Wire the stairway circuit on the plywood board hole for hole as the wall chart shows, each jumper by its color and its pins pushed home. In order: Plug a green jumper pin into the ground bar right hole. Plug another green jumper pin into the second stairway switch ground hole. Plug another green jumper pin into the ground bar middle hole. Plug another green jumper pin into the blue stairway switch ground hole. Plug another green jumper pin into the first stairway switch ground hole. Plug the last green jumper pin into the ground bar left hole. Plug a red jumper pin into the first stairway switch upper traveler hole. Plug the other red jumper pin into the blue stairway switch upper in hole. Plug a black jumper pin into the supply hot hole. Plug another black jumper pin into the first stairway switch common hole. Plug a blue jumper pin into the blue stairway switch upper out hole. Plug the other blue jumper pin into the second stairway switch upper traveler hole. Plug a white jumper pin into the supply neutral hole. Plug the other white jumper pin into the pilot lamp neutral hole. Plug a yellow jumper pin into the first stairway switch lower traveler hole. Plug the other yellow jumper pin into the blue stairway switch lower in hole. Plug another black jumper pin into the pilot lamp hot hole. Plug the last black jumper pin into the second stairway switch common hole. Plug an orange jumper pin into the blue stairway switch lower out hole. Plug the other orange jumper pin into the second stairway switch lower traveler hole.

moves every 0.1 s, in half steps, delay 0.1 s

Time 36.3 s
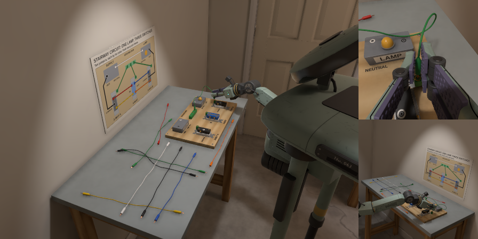C533 R550690605430544556563500578007e645687501

R511508491
R507512492
R503516495
R503520498
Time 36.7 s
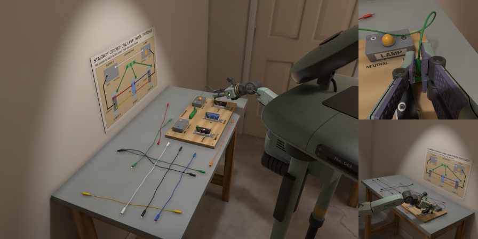C533 R551690604430545556563500578007e646688500

R503524498
R502526499
R500526500
hold
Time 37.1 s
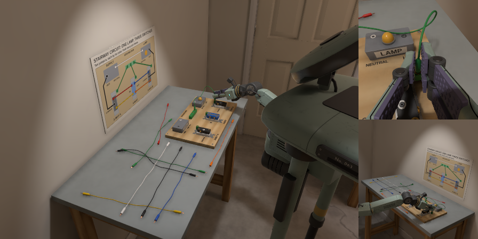C533 R552692604430544557563499578007e646689499

R500518500
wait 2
R500510500
R502502499496498498510
R502500499496500498506
